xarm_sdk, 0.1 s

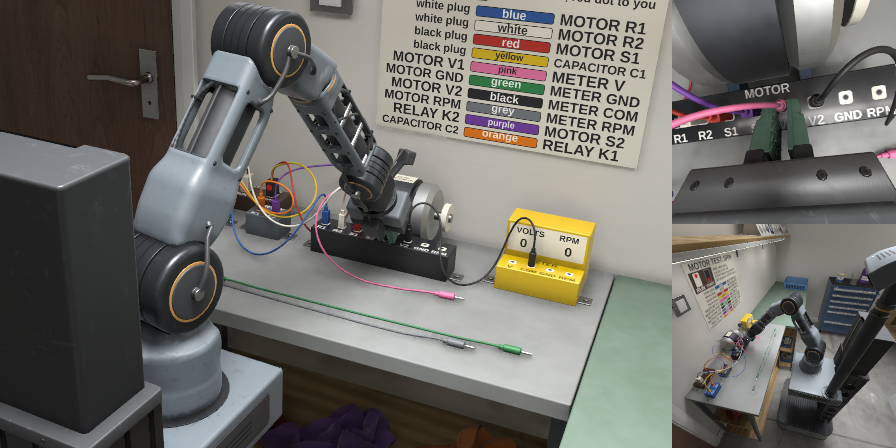R 590 -83 872, 63 1 -78, 3 -100 1, 10. Base. Camera -679 -585 1492, 82 39 -41, 44 -90 3
arm.set_servo_cartesian([589.8, -83.4, 871.7, 179.6, -38.7, 2.0])
arm.set_gripper_position(94)
base.move(0.0, 0.0, 0.0)

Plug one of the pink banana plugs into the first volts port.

arm.set_servo_cartesian([589.1, -84.0, 872.7, 179.6, -38.6, 2.0])
arm.set_gripper_position(230)
